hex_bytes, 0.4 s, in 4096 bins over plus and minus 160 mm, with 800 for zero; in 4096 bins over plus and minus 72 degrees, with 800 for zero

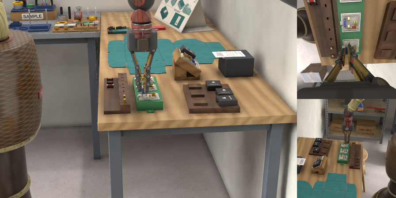R -23 529 1486, 0 100 0, 100 0 8, 7. Base. Camera 603, 0 36 93, 100 1 0

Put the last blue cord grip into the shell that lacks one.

85E7EE862800800800FFF800800800
